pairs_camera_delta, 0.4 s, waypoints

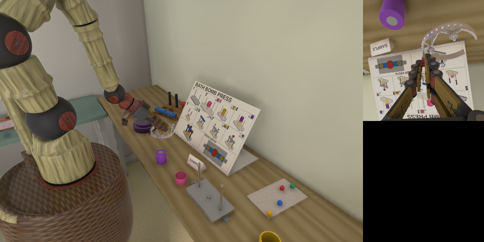R -83 31 1044, 65 50 57, -36 -46 81, 5. Base. Camera 687, -3 -87 -50

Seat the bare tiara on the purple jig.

position x=-37 y=-40 z=+26 rotation rx=+0.5 ry=+16.2 rz=+9.3 grip=-4 | base forward=+0 left=+0 turn_left=+0.0
